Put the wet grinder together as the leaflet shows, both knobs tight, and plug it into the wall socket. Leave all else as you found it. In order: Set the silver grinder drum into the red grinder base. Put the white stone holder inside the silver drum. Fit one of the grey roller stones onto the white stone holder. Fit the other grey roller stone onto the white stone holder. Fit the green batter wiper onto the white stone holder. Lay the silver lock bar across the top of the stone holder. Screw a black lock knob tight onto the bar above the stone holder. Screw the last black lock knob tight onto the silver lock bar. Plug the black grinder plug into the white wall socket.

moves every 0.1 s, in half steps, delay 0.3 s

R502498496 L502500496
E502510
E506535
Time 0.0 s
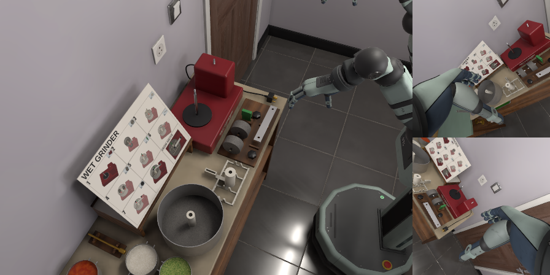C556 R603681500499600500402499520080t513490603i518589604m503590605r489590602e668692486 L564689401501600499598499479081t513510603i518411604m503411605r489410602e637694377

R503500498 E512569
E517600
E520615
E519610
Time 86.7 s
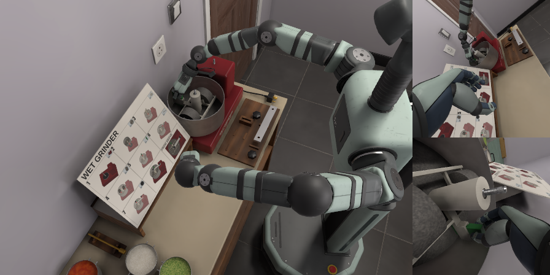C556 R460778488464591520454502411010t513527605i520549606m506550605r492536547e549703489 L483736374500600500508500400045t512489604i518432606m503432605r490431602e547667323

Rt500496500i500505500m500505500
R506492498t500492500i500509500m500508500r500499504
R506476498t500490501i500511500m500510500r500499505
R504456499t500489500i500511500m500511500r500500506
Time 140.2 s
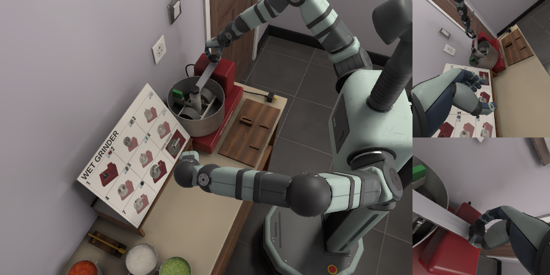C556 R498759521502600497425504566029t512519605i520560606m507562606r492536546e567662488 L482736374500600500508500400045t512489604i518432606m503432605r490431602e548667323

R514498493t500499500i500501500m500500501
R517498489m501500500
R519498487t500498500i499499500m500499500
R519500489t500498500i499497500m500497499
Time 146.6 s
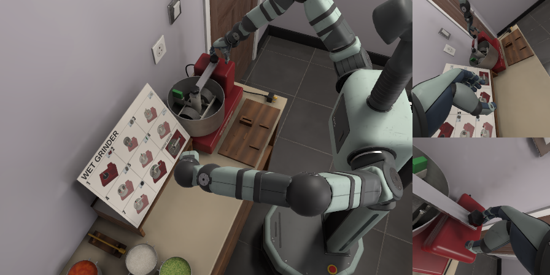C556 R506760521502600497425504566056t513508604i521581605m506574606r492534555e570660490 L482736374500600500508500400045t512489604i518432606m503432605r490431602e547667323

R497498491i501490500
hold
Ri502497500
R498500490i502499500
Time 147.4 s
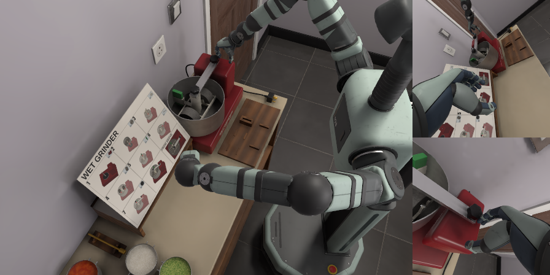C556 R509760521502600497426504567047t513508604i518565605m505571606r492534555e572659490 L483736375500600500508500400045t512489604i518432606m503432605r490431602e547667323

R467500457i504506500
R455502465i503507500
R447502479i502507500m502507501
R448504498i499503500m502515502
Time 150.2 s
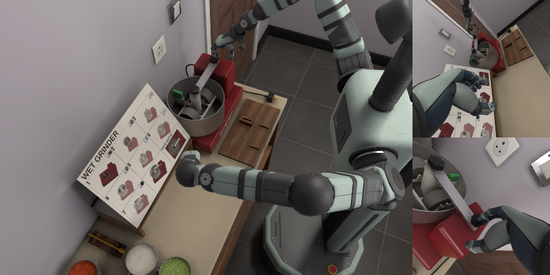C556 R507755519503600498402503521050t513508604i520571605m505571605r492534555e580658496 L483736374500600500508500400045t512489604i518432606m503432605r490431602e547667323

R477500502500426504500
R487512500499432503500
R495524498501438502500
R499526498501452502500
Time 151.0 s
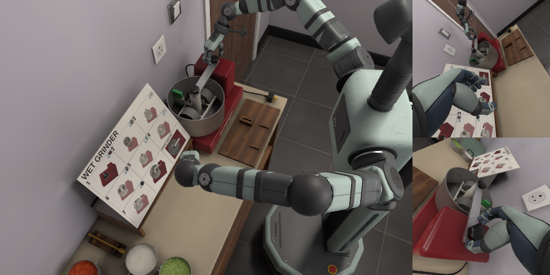C556 R498760521500600500427500432050t513508604i520571605m505571605r492534555e571681508 L482736374500600500508500400045t512489604i518432606m503432605r490431602e547667323

hold
R500498500t500502500i500498500m500498500
R500498504t500505500i500495500m500495500
R501498504i500495500
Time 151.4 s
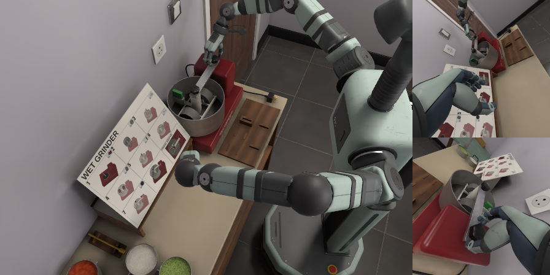C556 R499760521500600499430500428050t513508604i520571605m505571605r492534555e570685509 L483736374500600500508500400045t512489604i518432606m503432605r490431602e547667323

R503498501t500505500i500495500m500495500
Rt500504500i500495500m500495500
Rt500504500i500495500m500495500
Rt499504500i500495500m500495500
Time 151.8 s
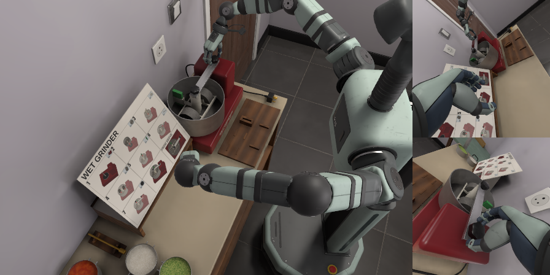C556 R498760522500600499430500428041t513512604i520566605m505566605r492534555e570686509 L482736374500600500508500400045t512489604i518432606m503432605r490431602e547667323

R503498497500504500500t499504500i500495500m500495500
R503498497502524499500t500503500i500498500m500498500
R503498497502544499500t501513497i499494499m500495498r500500498
R503496497502554499500t503523494i499490498m500491497
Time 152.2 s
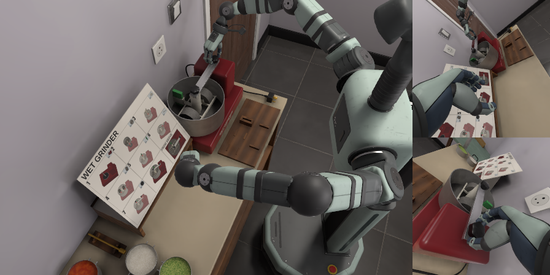C556 R498761522500600499430499429033t513516605i520561605m505561605r492534555e570686509 L483736374500600500508500400045t512489604i518432606m503432605r490431602e547667323

R504496499501556502500m500490496r500500497
R502496499501558502500t505522494i498490497m499488496
R503496501502556499500t508523493m499487495r500500498
R503496501502542499500r500500498
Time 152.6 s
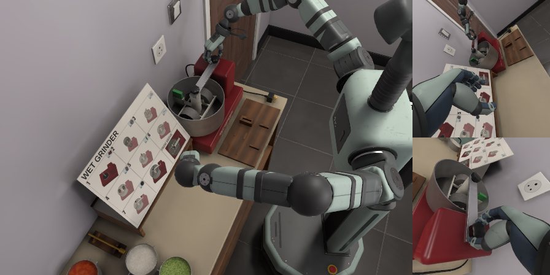C556 R498761521501600499412500453029t510518604i520559605m506561605r492534554e572678507 L483736374500600500508500400045t512489604i518432606m503432605r490431602e547667323

R502498499501480502500t511522493i498490497r500500498
hold
R502498499498482501500t511523493r500500498
hold
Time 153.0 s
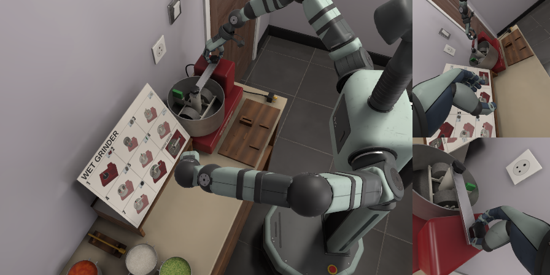C556 R498761521500600499402500482028t507519604i521559605m506562605r492534551e574671503 L482736374500600500508500400045t512489604i518432606m503432605r490431602e547667323

hold
Rt507532487i497483495m499482493r500501498
Rt508536484i496481494m499481492
Rt508539482i496478493m499478491
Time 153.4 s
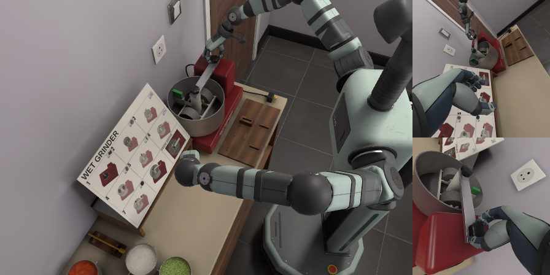C556 R498761522500600499405499467029t512519604i521560605m505561605r492534549e573674505 L483736375500600500508500400045t512489604i518432606m503432605r490431602e547667323

R503498497500504500500r500501499
R503498497500518500500
R504498499502532499500t510540481
R504498499502538499500
R503498501500540500500
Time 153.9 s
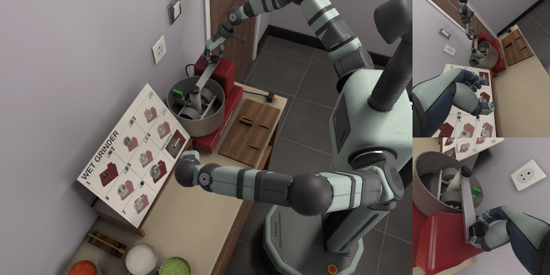C556 R498761521500600498405499468027t511519604i520558605m503560605r492535547e573674505 L483736374500600500508500400045t512489604i518432606m503432605r490431602e547667323

R503498501500540500500
R504498500500540500500
R504498500502542499500
R503498501502540499500t515540480i496479492
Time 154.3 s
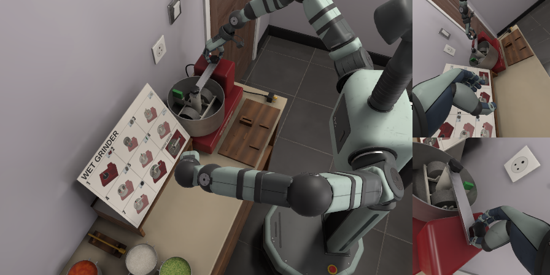C556 R498761521500600499400500491027t509519604i521558605m503560605r492536547e574669503 L483736374500600500508500400045t512489604i518432606m503432605r490431602e547667323

R504498501502532499500
R505498502500522500500
R505498502500516500500
R505498502500516500500
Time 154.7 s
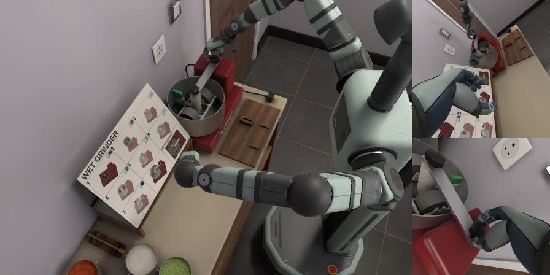C556 R498761521500600499402500518026t507519604i521557605m503560605r492536547e573666499 L482736374500600500508500400045t512489604i518432606m503432605r490431602e547667323

R505498502500516500500t517540480i495478492m501478491
R505498502500516500500
R504498499500498500500
Rt518540479
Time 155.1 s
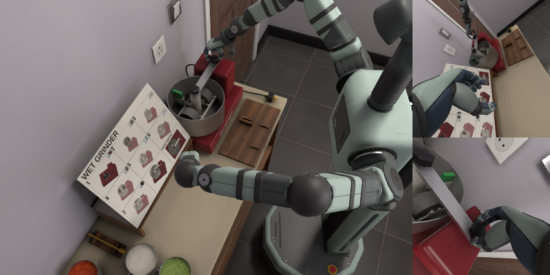C556 R498761521499600499405500530026t507520604i522558605m503560605r492536547e572665497 L482736374500600500508500400045t512489604i518432606m503432605r490431602e547667323

hold
hold
hold
Rt512528490i498485495m502485495
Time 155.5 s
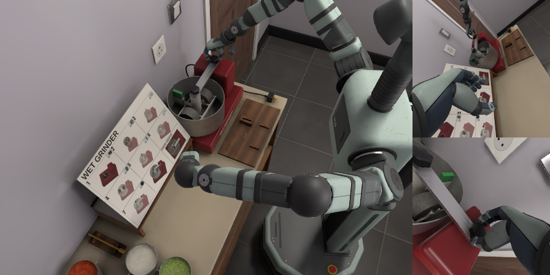C556 R498761521499600499405499530027t509519604i519558605m502560605r492536547e572665497 L482736374500600500508500400045t512489604i518432606m503432605r490431602e547667323

Rt503507499i499496499m501496499
Rt499500500i500501500m499500500
R504498500t500499500m499500500
Ri499501500m499500500
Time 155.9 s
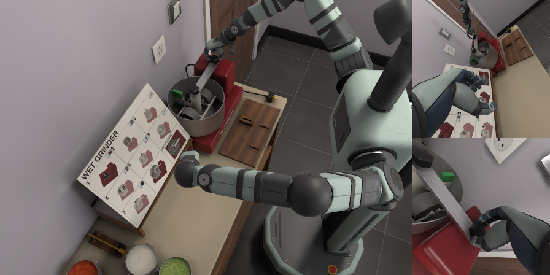C556 R498761521499600499405499530028t510519604i520559605m503561605r492536547e572665497 L482736374500600500508500400045t512489604i518432606m503432605r490431602e547667323

Rt501500500m500501500
R502498499500500500500t501497500i499503500m500503500
Rt502492499i499506499m501508499r500499503
Rt503490500i499510499m502510499r500499504
Ri500508499m503508499r500500505
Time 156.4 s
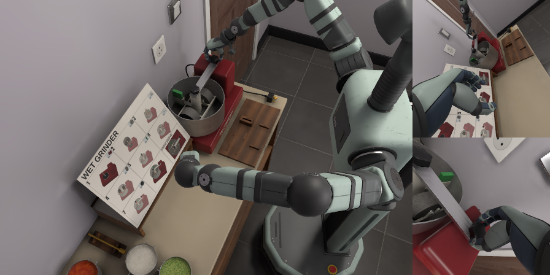C556 R498761521499600499405500531032t509517604i520562606m502563606r492536547e572665497 L482736374500600500508500400045t512489604i518432606m503432605r490431602e547667323

Rt502497500i501504500m502503500r500499505
Ri501500500r500499504
Rt501500500m501498500r500499503
R504498499
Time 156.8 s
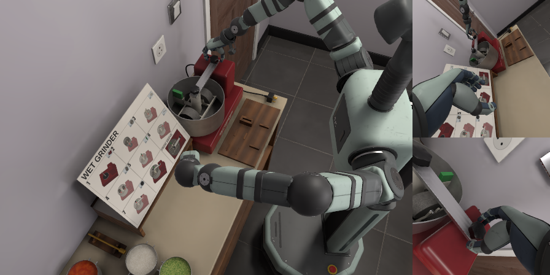C556 R498761521499600499405500531050t512508604i519571605m504572605r492535551e572665497 L483736374500600500508500400045t512489604i518432606m503432605r490431602e547667323

hold
hold
hold
hold
R502492499
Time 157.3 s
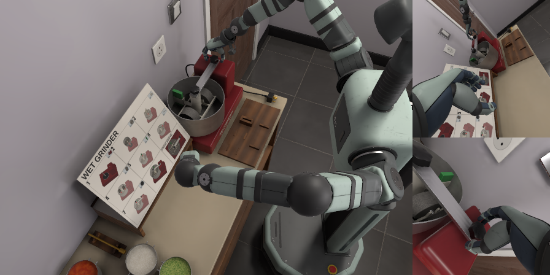C556 R498761521499600499405500531051t513507604i520571605m505571605r492534555e572665497 L483736374500600500508500400045t512489604i518432606m503432605r490431602e547667323

R504478499
R512464498
R535462496
R560470495502498499500
R587482494
R602492494502498499500
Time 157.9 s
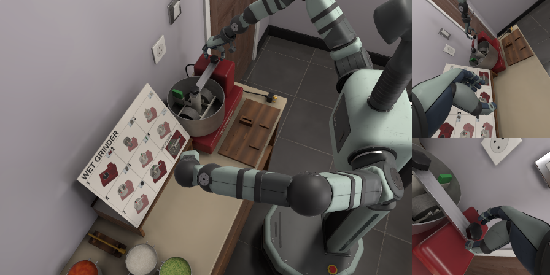C556 R499757521499600498405500531051t513507604i520571605m505571605r492534555e574662496 L482736374500600500508500400045t512489604i518432606m503432605r490431602e547667323

R609498494499496498500
R606502493497492499500e548472491
R596506495495486498500e526478484
R583512493490478495500e510492492
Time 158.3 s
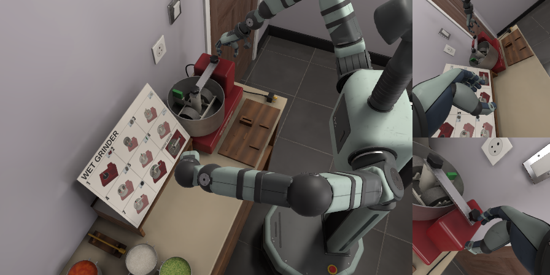C556 R515753520499600500404499530050t513507604i520571605m505571605r492534555e587655497 L483736374500600500508500400045t512489604i518432606m503432605r490431602e547667323

R567522492483468495500e499512513
R559530493477460496500e485528529
R556536495475456496500e476540539
R554536495475454496500e468550541
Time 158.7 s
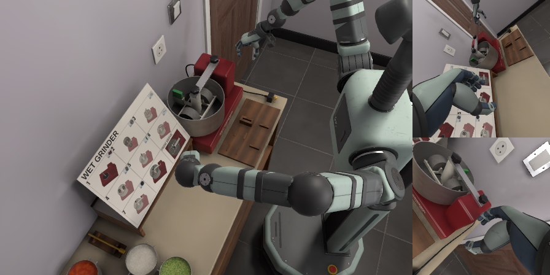C556 R535755519501600496402502520050t513507604i520571605m505571605r492534555e595650496 L483736374500600500508500400045t512489604i518432606m503432605r490431602e547667323

R551536494475452494500e474556546
R550536492475452494500e491562550
R550536490475454494500e502564551
R550534490475456496500
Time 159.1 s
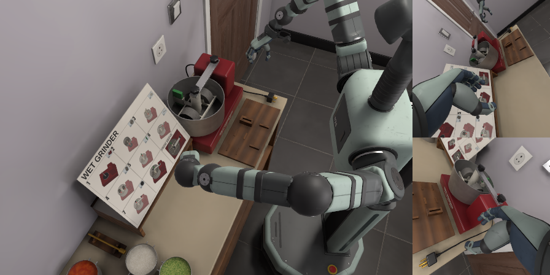C556 R546762518508598481401506488050t513507604i520571605m505571605r492534555e591658502 L483736374500600500508500400045t512489604i518432606m503432605r490431602e547667323

R544530492477460496500
R538524493482466496500
R527518492486474497500
R519512493491482499500
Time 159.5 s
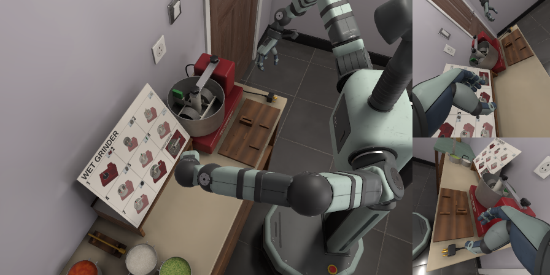C556 R557769516520593469411504455050t513507604i520571605m505571605r492534555e590670512 L483736374500600500508500400045t512489604i518432606m503432605r490431602e547667323

R511504496496492500500
hold
hold
hold
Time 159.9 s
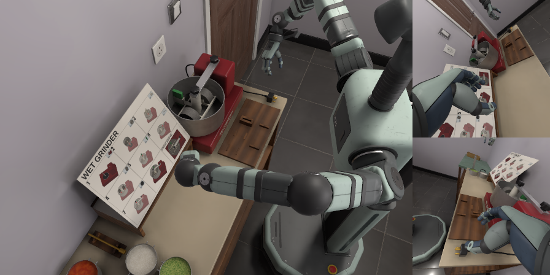C556 R563774516529588464422501438050t513507604i520571605m505571605r492534555e590679517 L483736374500600500508500400045t512489604i518432605m503432605r490431602e547667323

B502500500
B509498499
B520497497
B527496496
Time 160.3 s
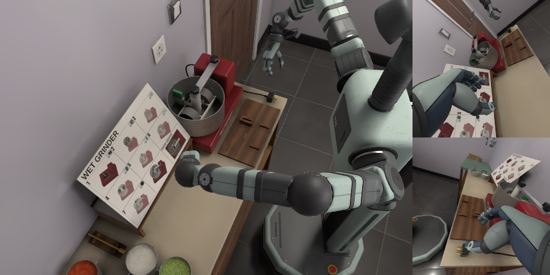C556 R564774515530588464422500437050t513507604i520571605m505571605r492534555e591679517 L483736374500600500508500400045t512489604i518432606m503432605r490431602e547667323

B524496497
hold
hold
R521492492
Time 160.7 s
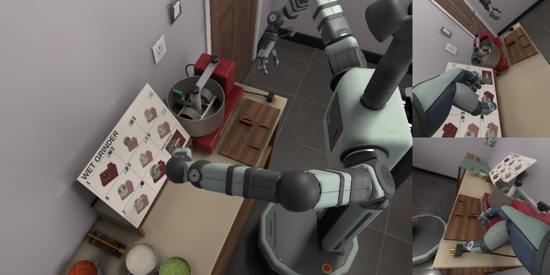C556 R559774517529588463422500438050t513507604i520571605m505571605r492534555e585679519 L477736377499600500507500400045t512489604i518432606m503432605r490431602e540667325

hold
hold
hold
hold
